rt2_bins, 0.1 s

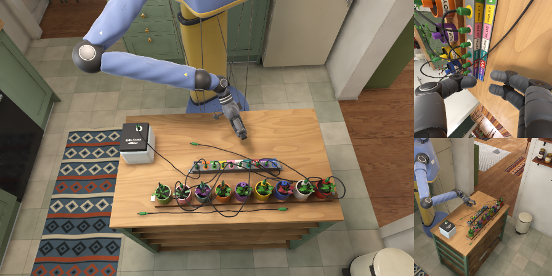R 720 -306 983, 71 4 -70, -67 33 -66, 24, tips 0 -24 159, 15 22 160, -15 23 160. Base. Camera 1198 -736 2071, -45 23 -87, 52 85 -4

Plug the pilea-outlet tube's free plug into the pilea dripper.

0 123 121 128 148 135 109 215 128 128 128 128 128 128 128 128 128 128 128 128
